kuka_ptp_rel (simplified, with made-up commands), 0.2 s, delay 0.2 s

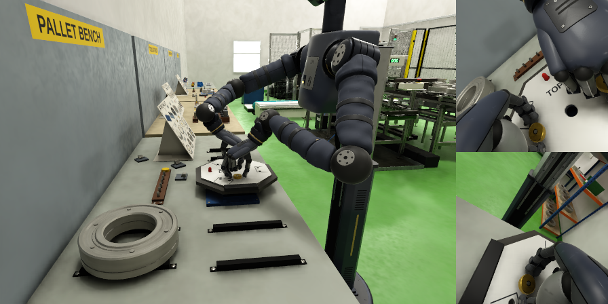R joints 67 10 -90 75 105 -90 -106, 408 11 79, 0 0 -100, -98 19 0, 36, tips 15 21 124, 24 72 125, 6 72 125, -10 40 66, -21 40 59. L joints 16 42 -51 131 6 -86 62, 404 151 80, 1 0 -100, -100 -1 -1, 36, tips 15 -21 124, 24 -72 125, 7 -72 125, -10 -40 66, -21 -39 59. Torso joints 811. Base. Camera 496 1029 463, -6 -94 -32, -100 7 0

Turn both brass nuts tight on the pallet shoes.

R: GRIP(29.6)
R: SET_thumb({thumb_x 0.5, thumb_y 6.5, thumb_z 0.0})
R: SET_index({index_x 0.0, index_y -6.5, index_z 0.0})
R: SET_middle({middle_x 0.0, middle_y -6.7, middle_z -0.1})
L: GRIP(30.0)
L: SET_thumb({thumb_x 0.0, thumb_y -6.2, thumb_z 0.0})
L: SET_index({index_x 0.0, index_y 6.0, index_z 0.0})
L: SET_middle({middle_x 0.0, middle_y 5.5, middle_z 0.0})
